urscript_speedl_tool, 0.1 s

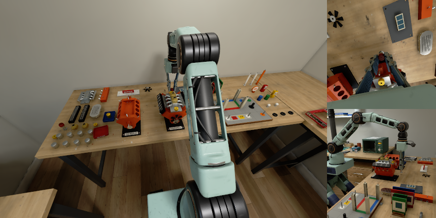R 55 469 657, 0 100 -2, 99 0 15, 22. Base. Camera 1391, 0 71 70, 100 0 0

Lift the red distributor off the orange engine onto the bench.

speedl(in_tool([0.003, 0.002, 0.155, 0.00, 0.00, 0.00]), a=5)
rq_move(219)
set_base([0.000, 0.000, 0.00])
